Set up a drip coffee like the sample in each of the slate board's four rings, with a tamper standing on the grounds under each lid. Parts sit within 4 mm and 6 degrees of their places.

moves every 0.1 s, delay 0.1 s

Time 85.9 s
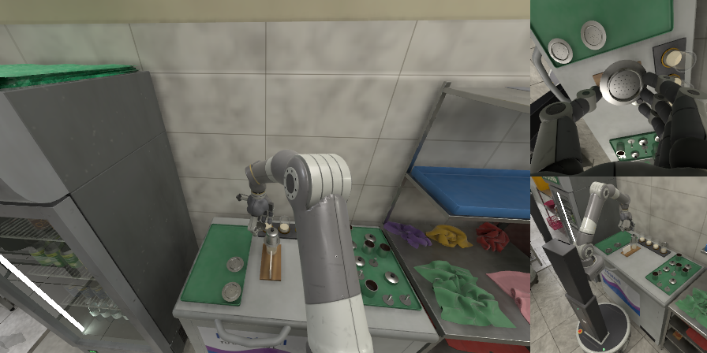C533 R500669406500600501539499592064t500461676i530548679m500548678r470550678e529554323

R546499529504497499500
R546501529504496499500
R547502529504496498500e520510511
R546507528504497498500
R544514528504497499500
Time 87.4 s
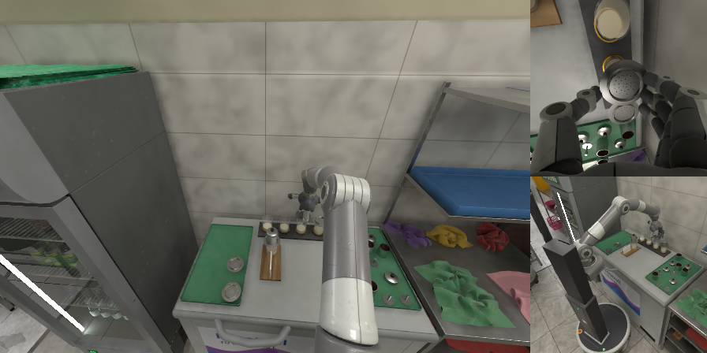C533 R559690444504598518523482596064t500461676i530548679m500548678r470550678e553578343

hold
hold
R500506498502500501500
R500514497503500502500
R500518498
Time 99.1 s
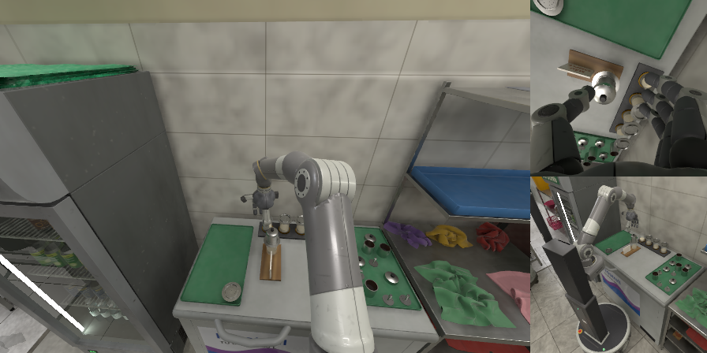C533 R500671416498600503478497598080t500448676i530551679m500551678r470551678e535561331

R472524463495497499500
R474526463495497499500
R475528463495496499500
R477529462495496498500
R479530462496497498500e490504503
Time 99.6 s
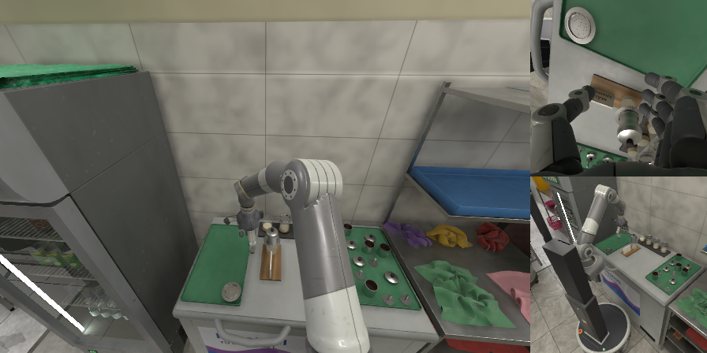C533 R485685395501600493472506596080t500448676i530551679m500551678r470551678e528560330

R480529461496497499500
R482529461496497499500
R482529460496497499500
R483529460496497499500
R486527461496497499500
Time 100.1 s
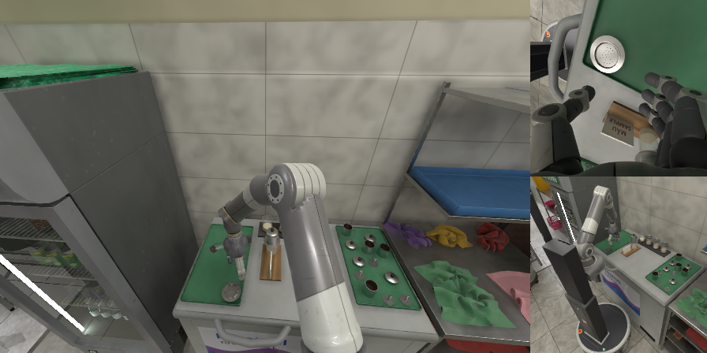C533 R475702373505599486467515593080t500447676i530551679m500551678r470551678e521563331

R490522468497498499500
R493515479498499499500
R497508489
hold
R500499500
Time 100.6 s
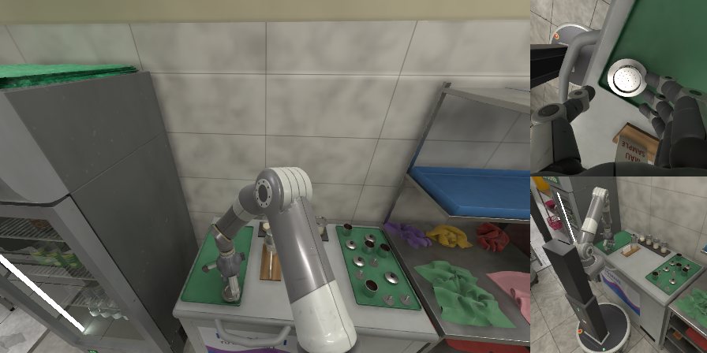C533 R471711360507598482465519592080t500447676i530551679m500551678r470551678e514567332

hold
R500502500
R500511500
R500519500
R500519500
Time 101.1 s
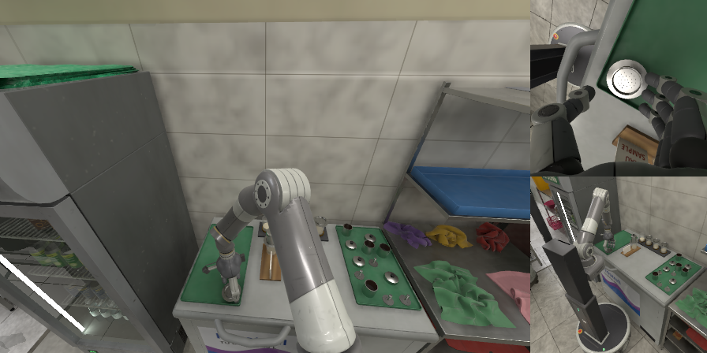C533 R471714360507598482465519592080t500447676i530551679m500551678r470551678e514568333

R500514501
R501507500
hold
Ri500501500
Rm500501500
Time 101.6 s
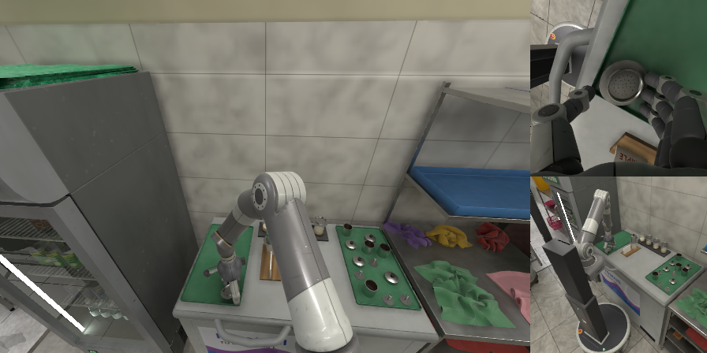C533 R471719360506598483465518592079t500447676i530550678m500550678r470550678e512571336

Rt500509500
Ri500494500m500494500
Ri500495500m500495500
Rt500507500
Rt500507500
Rt500507499i500498500m500498500
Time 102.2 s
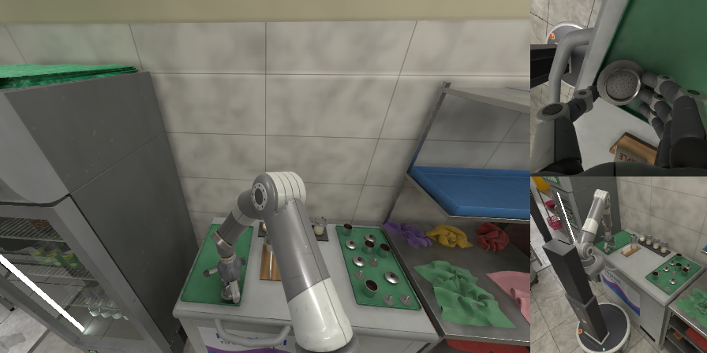C533 R471719360507598483465518592067t500456676i530546678m500546678r470550678e512571336

R500501499499500500500t500508499m500497500
R500501500t500509499i500497500
hold
Rt500507499i500496500
hold
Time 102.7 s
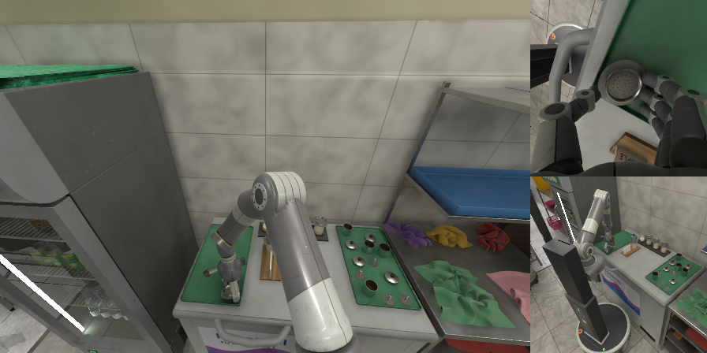C533 R471719360506598483464518592064t500459676i530546678m500546678r470550678e512571336

hold
R500498500
R499494501
R499485505
R498478511
R495477525502500501500
R493480538503500501500
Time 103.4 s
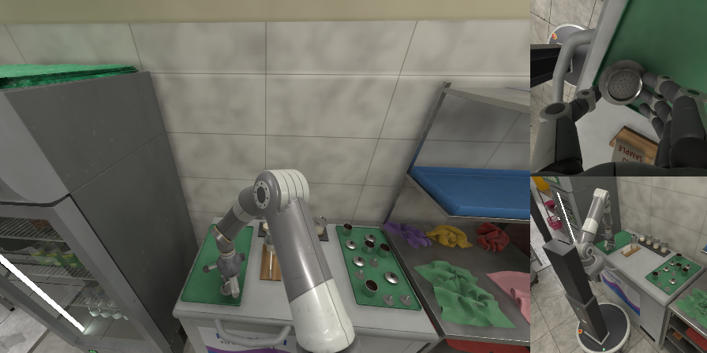C533 R470713363506598483465519592064t500460676i530547679m500547678r470551678e514569334

R494482546504500501500
R497482550505500502500
R501481551505500502500e507508508
R504481550505500502500e508509509
R507482550505500502500e507508508
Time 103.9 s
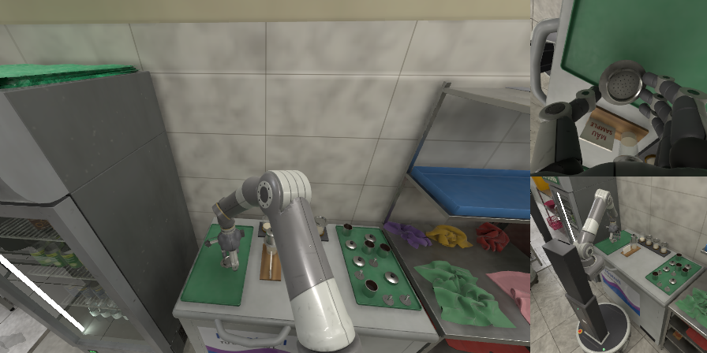C533 R468702388503599490464510593063t500460676i530547679m500547678r470551678e516571337

R510481549506500502500e507508508
R515481547506500502500
R520481546506500502500
R525482545506500502500
R528483542506500502500
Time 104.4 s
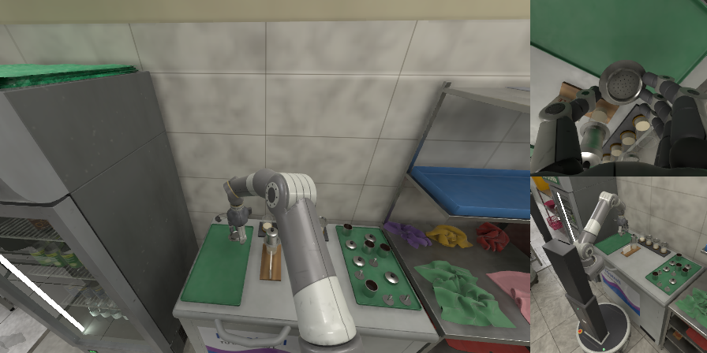C533 R474691415500600500464500593063t500460676i530547679m500547678r470551678e520576341

R532484539505500502500
R535484537505500502500
R538488535506500502500
R541493533506500502500
R543503529505500502500
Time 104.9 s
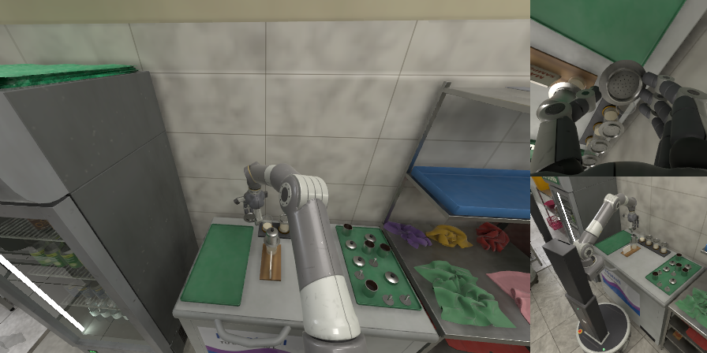C533 R492683437496599510464489593063t500460676i530547679m500547678r470551678e529579345

R541512526505500502500
R532517518
R519516511503500500500
R508510505502500500500
hold
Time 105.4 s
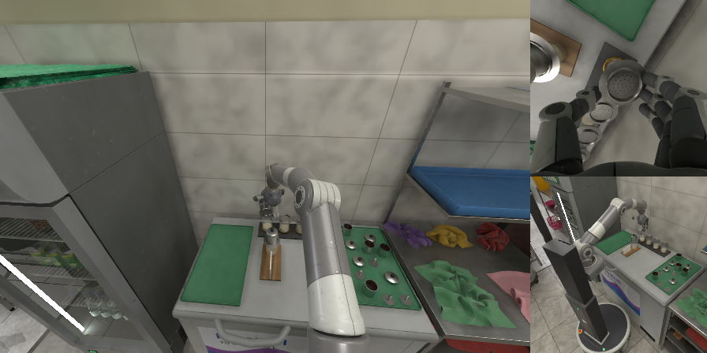C533 R511689450493598516464482592063t500460676i530547679m500547678r470551678e539586349

R501499500
hold
R501501499
R501507499502500500500
R501513499503500501500
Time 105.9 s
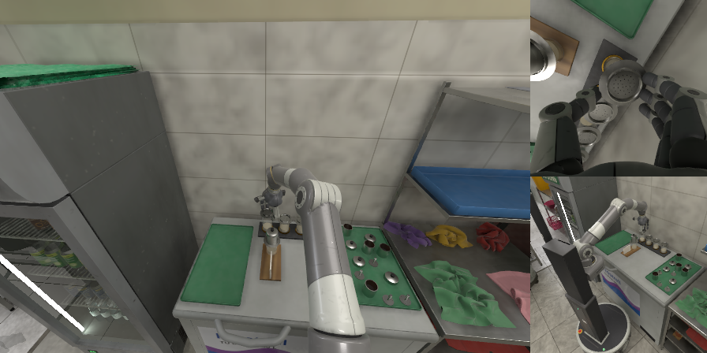C533 R512690450493598517464482591063t500460676i530547679m500547678r470551678e539586349

R501518498
R500519499
R499516500
R499509500501500500500
R500504500
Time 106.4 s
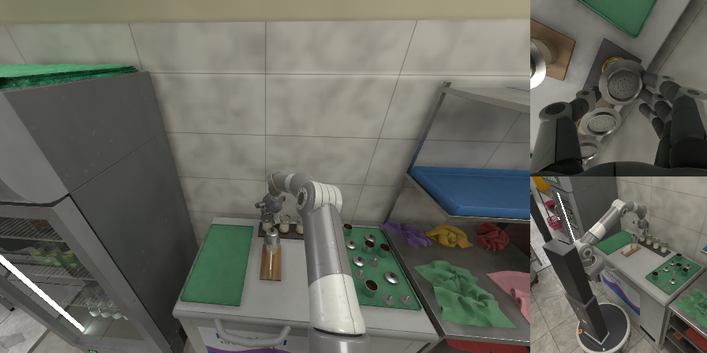C533 R512699450492598519464479591063t500460676i530547679m500547678r470551678e540589350

hold
hold
Rt500504499i500496500m500497500
R500499499t500501500i500499500m500499500
R502491499t500499500i500501500m500501500r500501500e505496498
R506482498t500497500i500502500m500502500r500503500
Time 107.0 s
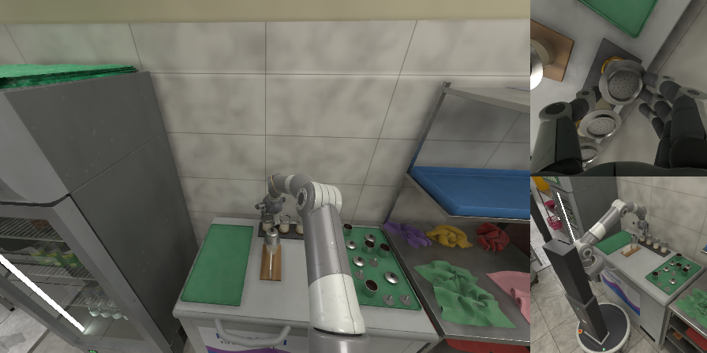C533 R512700450492598520464478591064t500460676i530547679m500547679r470551678e540589350

R517480495499501500500t500496500i500504500m500504500r500504500
R529484492498501500500t500495500i500505500m500505500r500505500
R542491490498501500500t500489500m500505500r500504500
R549495488498501499500i500501500m500501500r500501500
R551496486497501499500i500498500m500499500r500498500
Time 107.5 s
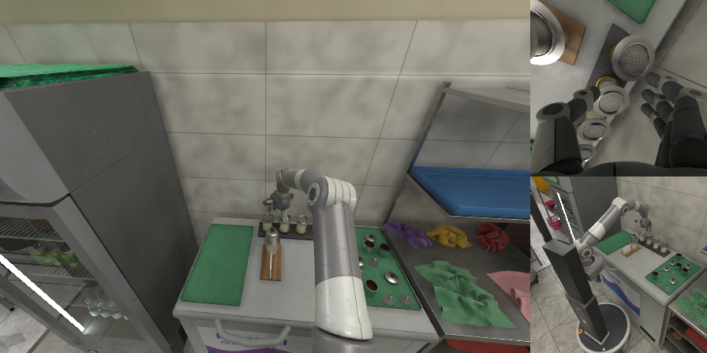C533 R524691447493598519465480592074t500455676i530552679m500552679r470555678e548582346

R551497486i500498499r500495500
R552498486498501499500
R552498486497501499500
R551499486497501499500
R552499486497502499500
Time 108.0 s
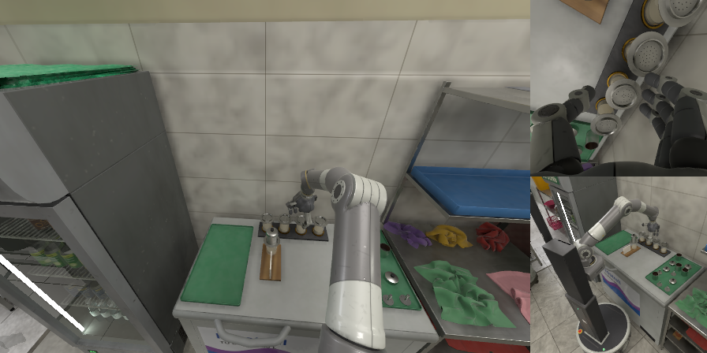C533 R553690439495599515466484593080t500448676i530550678m500551679r470551678e562577341

R553499486
R552500486498501499500e525503491
R551500486497501499500
R552501487497501499500
R551503487
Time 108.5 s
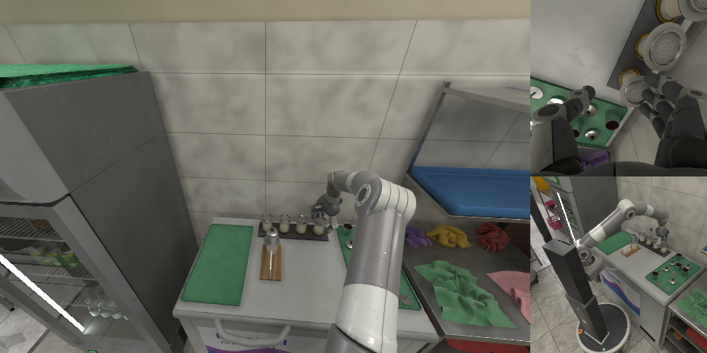C533 R583689431496599511468489594080t500448676i530550678m500551679r470551678e575578336

R551505486498501499500
R551509486498502499500
R549513487498501499500
R549516487498501499500
R549516487498501499500
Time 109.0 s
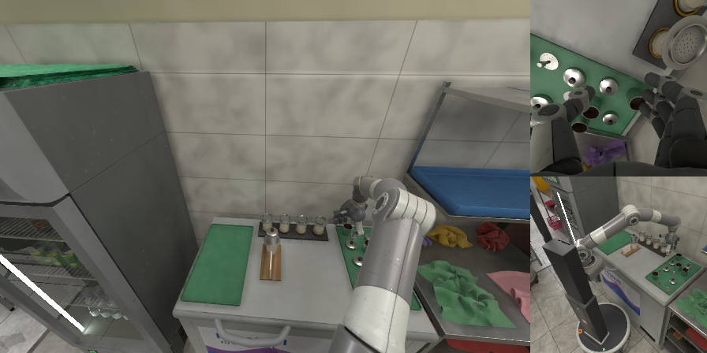C533 R611694424498600507470493595080t500448676i530550678m500551679r470551678e586584333

R549516487498501499500
R547516487498501499500
R537513490
R525509493499501499500
R512504497
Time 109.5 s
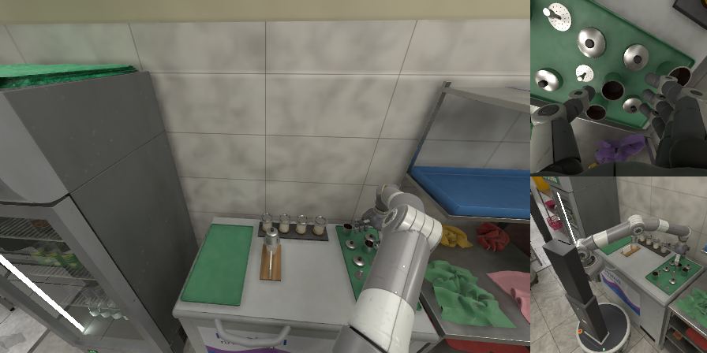C533 R636702417498600503471496596080t500448676i530550678m500551679r470551678e595597333

hold
R501500500
hold
R500502500t500504500i500496500m500496500r500496500
R498510500t500505500i500495500m500495499r500495500
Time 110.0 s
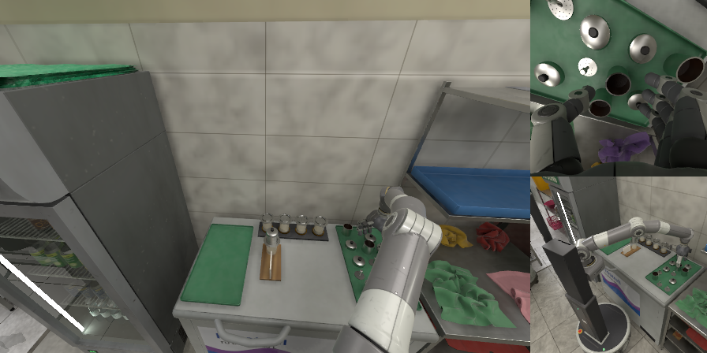C533 R640704417499600503472497596080t500448676i530550678m500551679r470551678e596600333

R498520500i500495500r500495500
R499524500t500505500i500495500m500495500r500495500
R500520500t500503499i500499500m500499500r500499500
R499511500t500512499i500494500m500494500r500494500
R499503500t500503500i500498500m500498500r500498500
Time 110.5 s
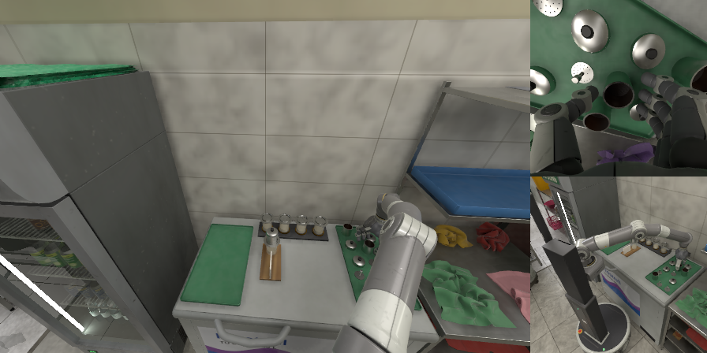C533 R639714416499600502472498596068t500454676i530544678m500545678r470545678e597605335

Rt500511498i500493499m500493499r500493499
Rt500497500i500501500m500499500r500499500
Rr500501500
Rt500494501m500502501
hold
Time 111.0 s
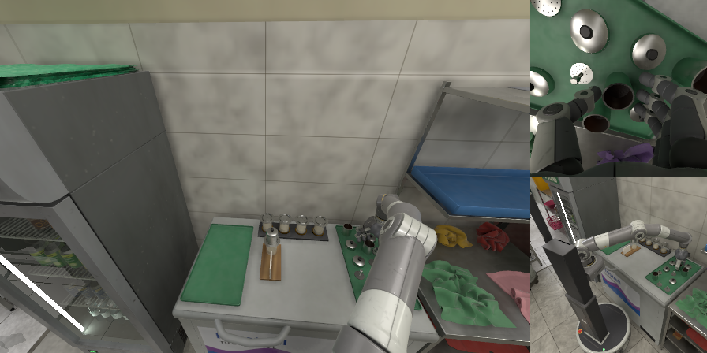C533 R639714417499600503472497596060t500458675i530542678m500541678r470542678e597605335

Rm500501500
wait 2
R501500499t500505500i500495500m500495500r500495500
hold
Rt500505500m500495500
Rt500505500i500495500m500495500r500495500
Rt500505500i500495500m500495500r500495500
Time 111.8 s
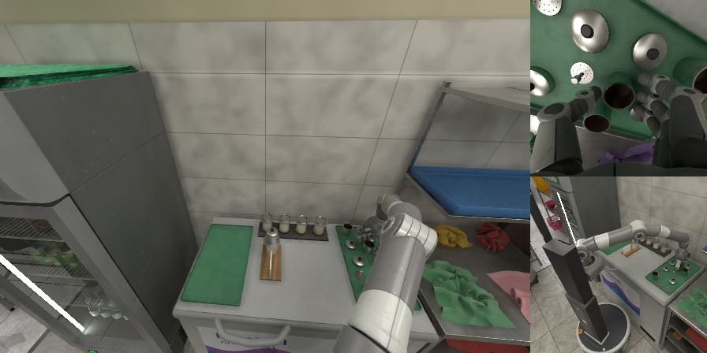C533 R640714416499600503472497596055t500459676i530539678m500538678r470539678e597605335

Rt500505500i500495500m500495500r500495500
Rt500505500i500495500m500495500r500495500
Rt500499500i500495500m500500499r500495500
Rt500499500i500495500r500495500
Ri500495500r500495500
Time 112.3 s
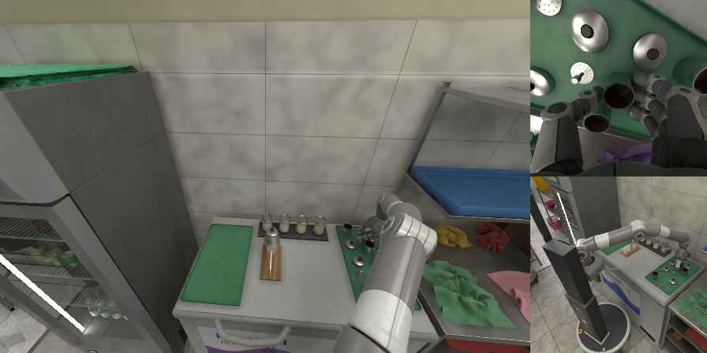C533 R640714416499600503472497596048t500463676i530532678m500535678r470532678e597605335

Ri500495500r500495500
Ri500495500m500501500r500495500
Ri500495500r500495500
Ri500496500r500495500
Ri500495500r500495500
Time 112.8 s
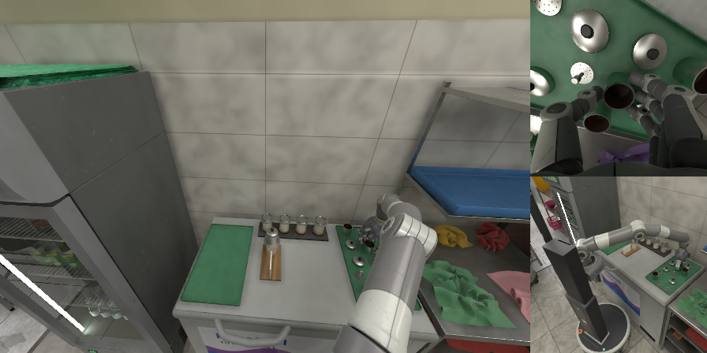C533 R640714416499600503472497596051t500462676i530524678m500536678r470524678e597605335

Ri500496500r500495500
R499500501i500495500r500495500
Ri500501500r500495500
R500500500r500495500
Ri500502500r500495500
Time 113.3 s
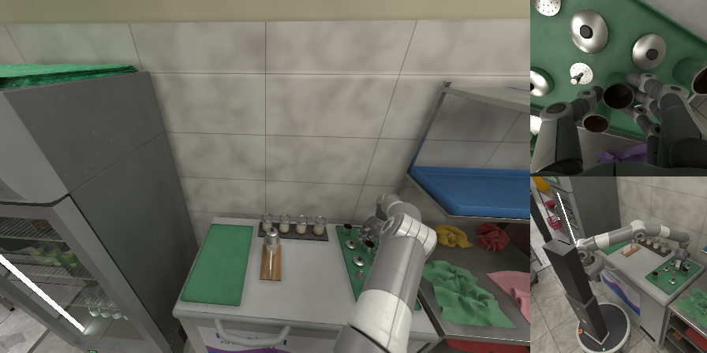C533 R639714417499600503472497596051t500462676i530520678m500536678r470517678e597605335

Rr500495500
Rr500495500
Rr500495500
R500498499r500494500
R500495500t500503499i500499499r500499499
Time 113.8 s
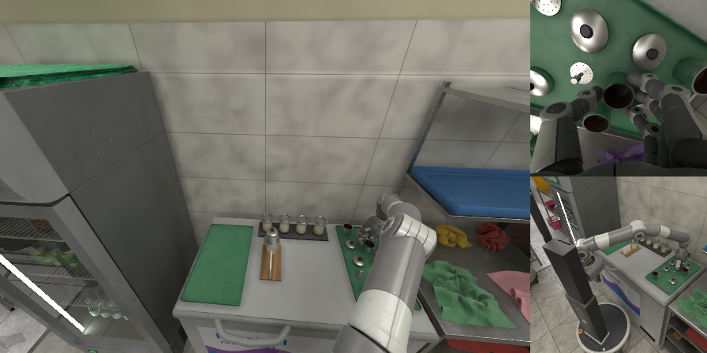C533 R640714417499600503472497596051t500462676i530522678m500536678r470512679e597605335

R498487501t500506498i500497499m500498500r500499498
R494477502t500508498i500496499m500497500r500499498
R483471504r500498499
R469469508t500507499i500495499m500497500r500497499e489473498
R458471511t500507499i500494498
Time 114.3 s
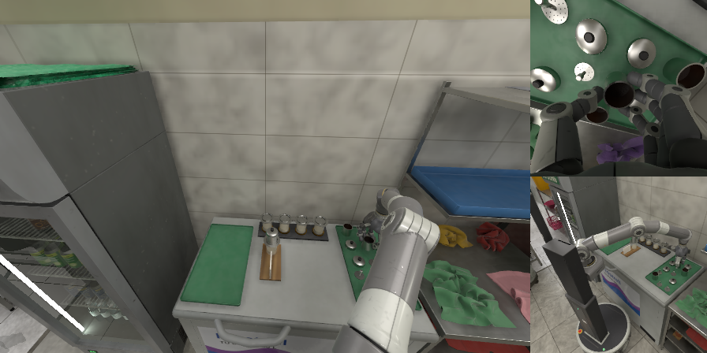C533 R636705418499600503472497596048t500464675i530522678m500535678r470510677e595598334

R454473512t500508498i500493498m500496499r500496499
R452476513r500497499
R452477513t500509498i500493498m500495499r500496499
R452478513
R451478513
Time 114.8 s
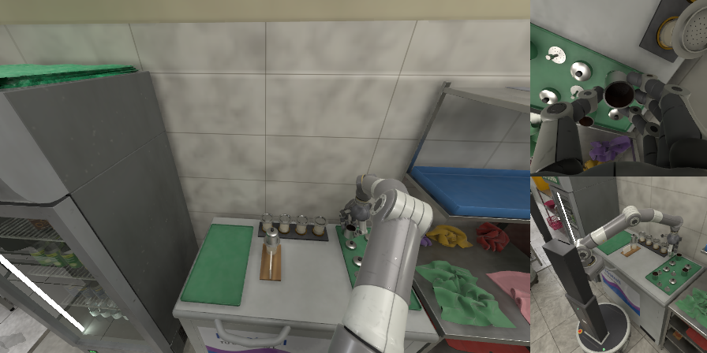C533 R611691424500600503472497596047t500465675i530521678m500535678r470509677e584584335

R450480513
R450483514
R448489514
R447495514
R447499515
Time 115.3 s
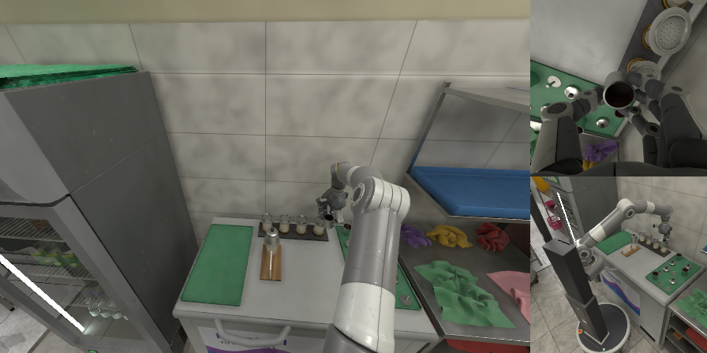C533 R583681431500600503472497596047t500465675i530521678m500535678r470509677e570577338

R447499515
R447500514e479507511
R448500514r500498499
R448501514500500501500
R447501515
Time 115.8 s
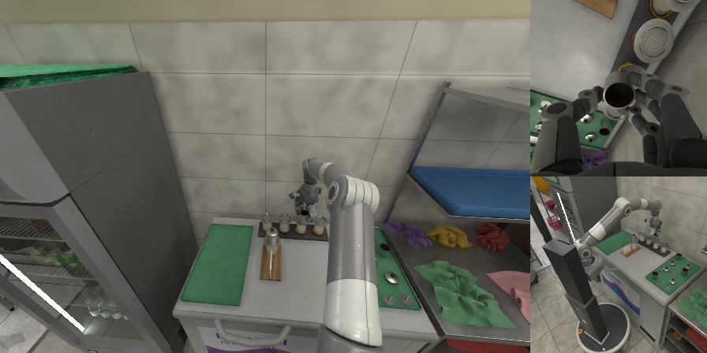C533 R553681439500600502472498596047t500465675i530521678m500535678r470509677e557580344

R447502514
R447502514
R448502514
R448502514
R454503512
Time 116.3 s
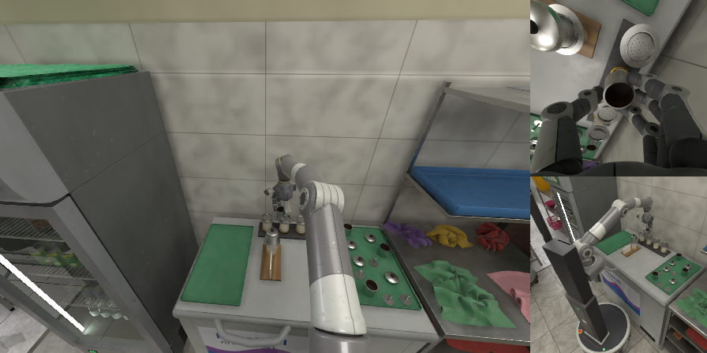C533 R524682447499600502472498596047t500465675i530521678m500535678r470509677e540589350

R465503509
R479501506
hold
hold
hold
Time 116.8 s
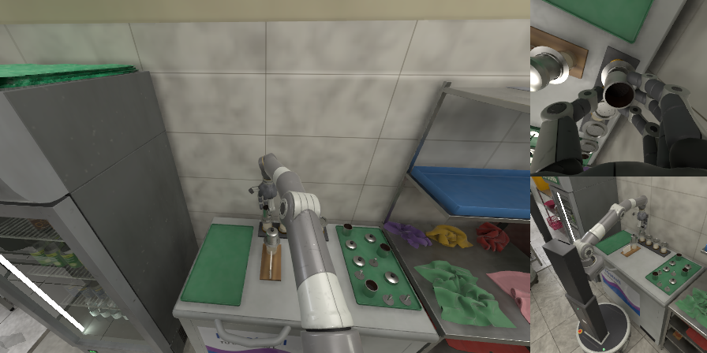C533 R507683451499600502472498596047t500465675i530521678m500535678r470509677e529599354

hold
hold
Ri500493498m500495499r500499500
R500499501
R501500501
hold
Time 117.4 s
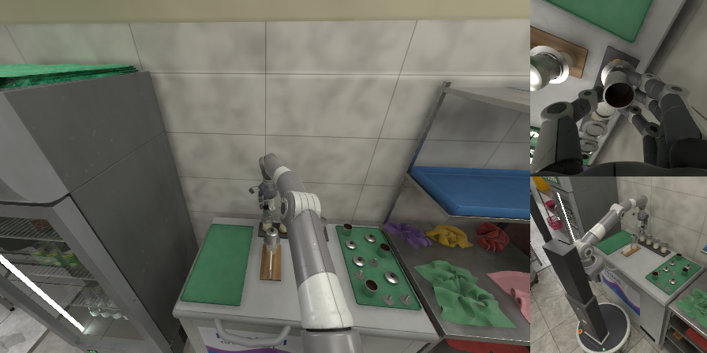C533 R508682451499600503472497596047t500465675i530521678m500535678r470509678e529599354

R500500500
R500499500
R500500500
R501503500503500500500
R501506500505500500500
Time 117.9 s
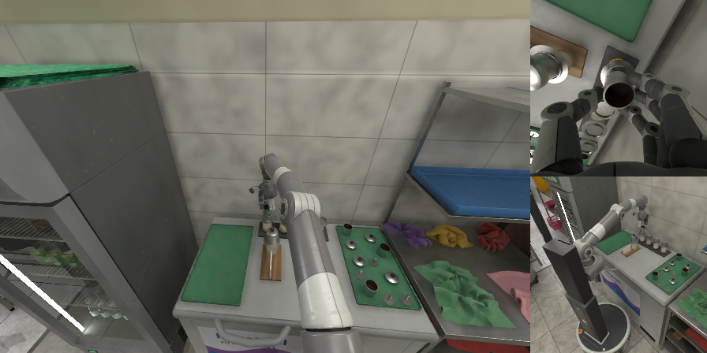C533 R508683451499600503472497596047t500465675i530521678m500535678r470509678e529600354

R500508499504500500500
R500511500
R499512500
R500510500
R501504500
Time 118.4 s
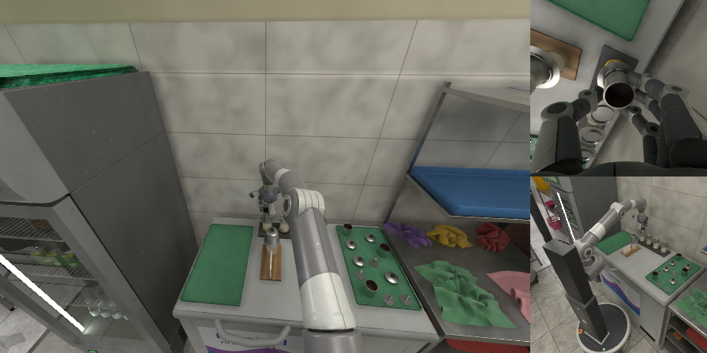C533 R508689451499600507472493596047t500465675i530521678m500535678r470509678e531596353

R501501500
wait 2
Rt500506499i500495499m500496499r500499500
Rt500502500i500498500m500499500
Rt500499500i500501500m500501500r500501500
Rt500498500i500502500m500502500r500503500
Rt500497500i500504500m500504500r500504500
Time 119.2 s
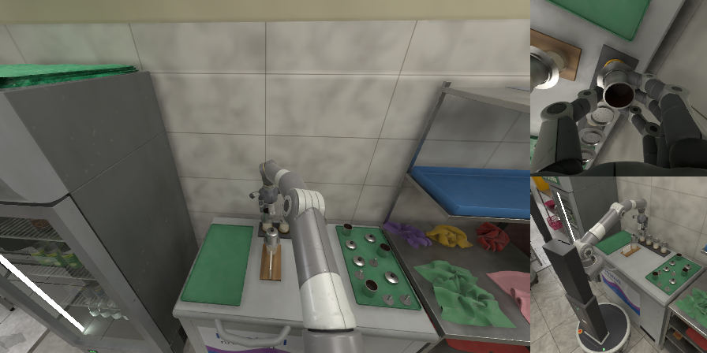C533 R508689451499600508472492596049t500463676i530522678m500536678r470510678e531596353

Rt500496500i500504500m500505500r500505500
R499500500t500488500i500518500m500512500r500519500
Ri500519500m500509500r500530500
Rt500494500i500515500m500504500r500526500
Rt500501500m500498500
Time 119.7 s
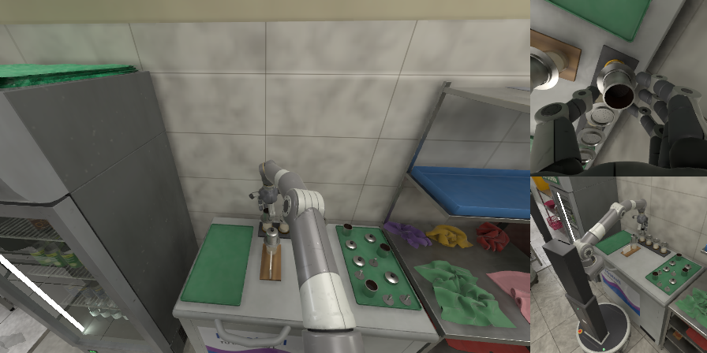C533 R508689451499600508472492596069t500453676i530539678m500546678r470532678e531596353

R501498500m500496500
R502489499t500502500
R503479498r500501500
R509477493
R517481486
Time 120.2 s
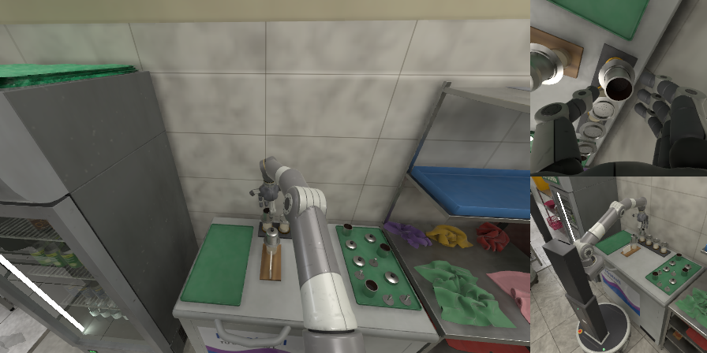C533 R509683451499600508472492596065t500455676i530542678m500543678r470542678e532594352

R528487477e525465484
R537493469
R541498466499500500500
R541501466
R540505466
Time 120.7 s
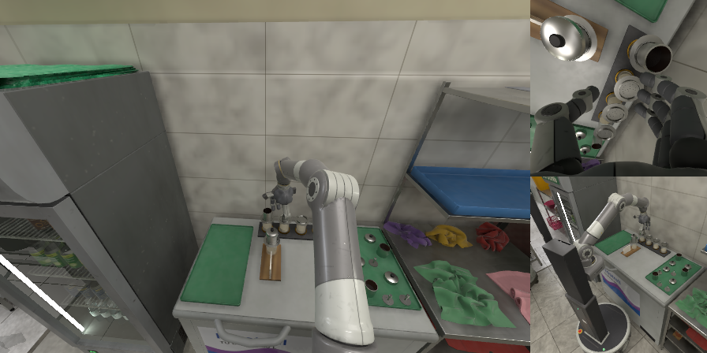C533 R527679436499600508472492596065t500455676i530543678m500543678r470542678e545575342

R541507466498500500500
R542508466
R542509467
R542510466
R542510466498500500500
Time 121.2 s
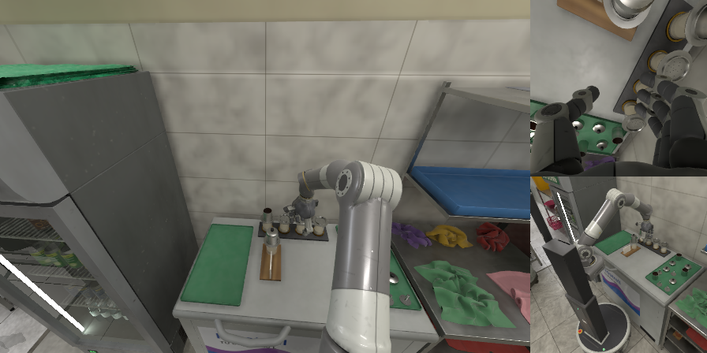C533 R550683417499600507472493596065t500455676i530543678m500543678r470542678e557563330

R542510466
R541510467e522492482
R541510467
R541511467499500500500
R540512467
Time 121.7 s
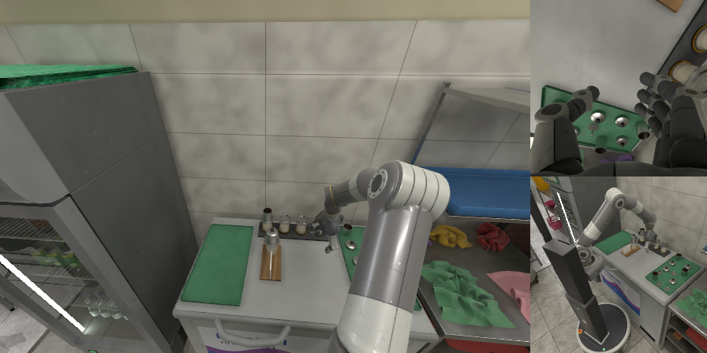C533 R574689399499600505472495596065t500455676i530543678m500542678r470542678e569558320

R540512466
R541512466499500500500
R542512467
R541513467
R540513467499501500500
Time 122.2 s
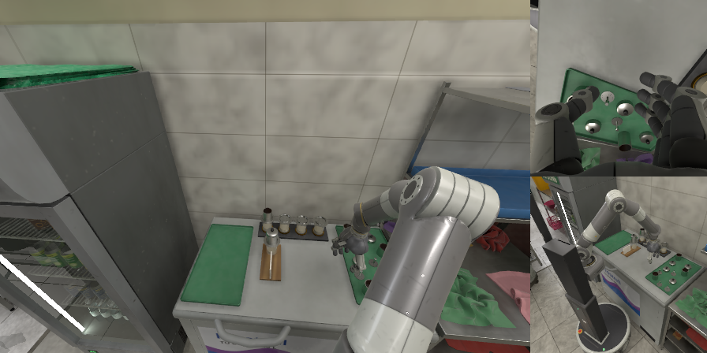C533 R597696380499600505471495596065t500455676i530543678m500542678r470542678e580556311

R540513467
R538513469499500499500
R531511475
R522507482499500500500
R511503490
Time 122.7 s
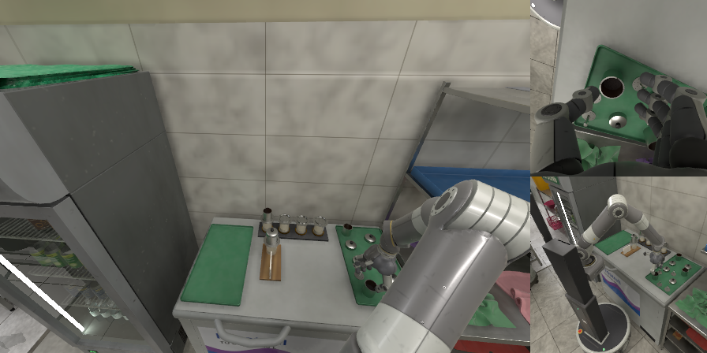C533 R617703364499600503472497596065t500455676i530543678m500542678r470542678e590559304

hold
hold
hold
R500500500
hold
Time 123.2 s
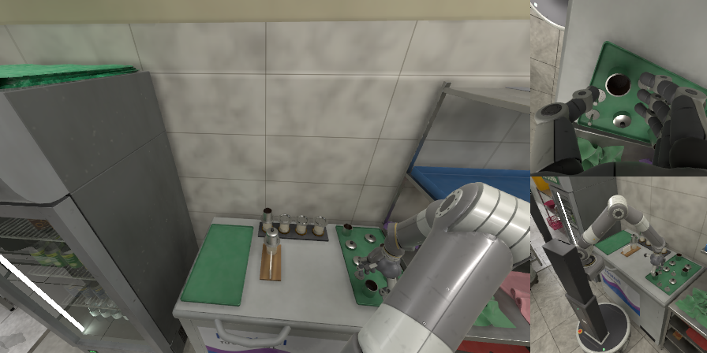C533 R619704363499600503472497596065t500455676i530543678m500542678r470542678e592559303

hold
R499501500
R499501500
R499500500
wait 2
R499510501
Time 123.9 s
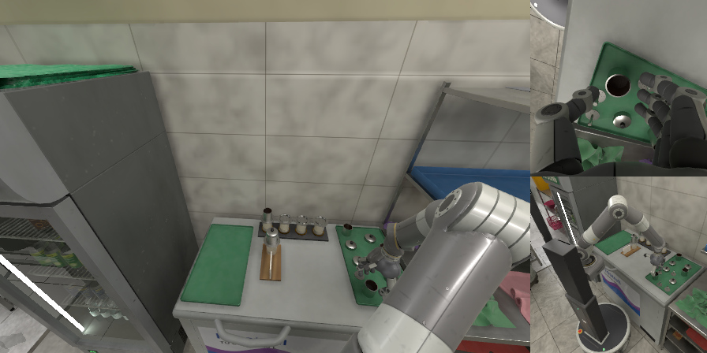C533 R618704363499600503472497596065t500455676i530543678m500542678r470542678e591559303

R499521502
R500524502
R500520500
R500511499e506507502
hold
